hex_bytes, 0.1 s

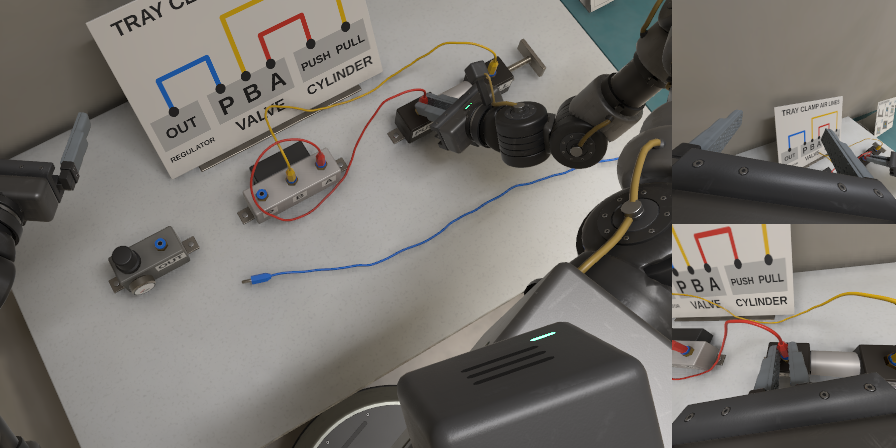R 148 1035 570, -55 61 57, 71 -1 70, 13. L -351 722 376, 6 27 96, 100 1 -7, 110. Camera 1119, 0 94 33, 100 0 0

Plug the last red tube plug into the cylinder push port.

7F0804812800800800FF08007FF7FF800800800000
